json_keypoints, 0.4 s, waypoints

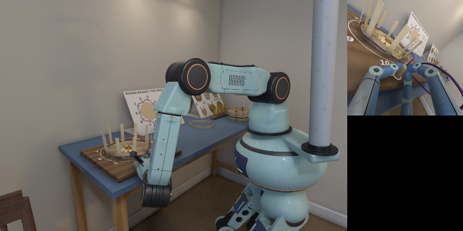R 445 14 849, 19 -98 -1, -97 -19 17, 8, tips 0 -16 146, 9 7 145, -2 9 143. Base. Camera 349 749 1198, -1 -97 -23, -100 1 0
{"arm": {"points": [421.9, 131.6, 849.9, 458.7, 16.6, 846.5, 431.6, 11.2, 851.3], "thumb": [0.0, -15.7, 146.3], "index": [8.7, 7.5, 144.7], "middle": [-1.9, 8.8, 142.7]}, "base": [0.0, 0.0, 0.000]}

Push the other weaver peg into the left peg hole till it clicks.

{"arm": {"points": [401.5, 124.5, 849.4, 462.8, 19.6, 843.2, 425.3, 5.2, 850.3], "thumb": [0.0, 11.8, 129.5], "index": [-19.4, -11.2, 120.4], "middle": [18.5, -11.0, 121.8]}, "base": [0.0, 0.1, 0.000]}
